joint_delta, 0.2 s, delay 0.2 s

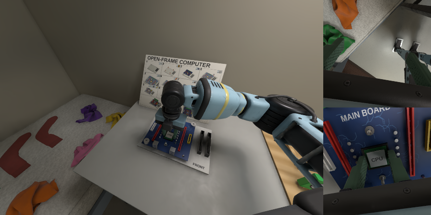R joints 113 28 -81 103 83 -96 107, 491 -97 41, -1 0 -100, -53 -85 0, 38. L joints 126 94 -85 124 -85 98 -150, 358 460 102, -1 0 -100, 0 -100 0, 110. Torso joints 334. Base. Camera 220 -14 443, 74 -13 -66, -17 -99 0

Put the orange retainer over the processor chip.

R541515520515547470522500 L500500500501500501501500 B500500500
